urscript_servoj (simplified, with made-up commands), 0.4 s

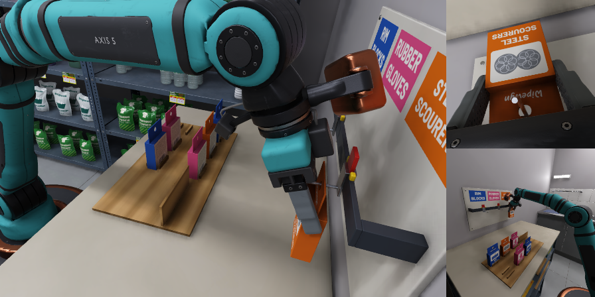R joints 37 23 60 6 70 -14, 811 -529 226, 42 -19 -89, 40 92 -1, 70. Camera 642 -777 481, 14 82 -55, 99 -12 6
servoj([0.6380, 0.4017, 1.0503, 0.1037, 1.2171, -0.2387])
rq_move(92)

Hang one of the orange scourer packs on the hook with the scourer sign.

servoj([0.6356, 0.4167, 1.0332, 0.1033, 1.2164, -0.2367])
rq_move(100)
